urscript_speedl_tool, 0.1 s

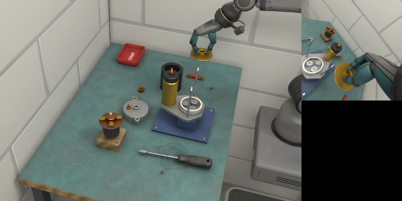R 194 667 1018, 0 100 0, -99 0 15, 18, tips 13 22 104, 18 53 105, 4 52 105. Base. Camera 901, 3 66 75, 100 -4 0

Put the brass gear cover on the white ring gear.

speedl(in_tool([0.076, -0.001, -0.014, 0.01, -0.01, 0.68]), a=5)
rq_move(247)
set_thumb([0.000, 0.000, 0.000])
set_index([0.000, 0.000, 0.000])
set_middle([0.000, 0.000, 0.000])
set_base([0.000, 0.000, 0.00])
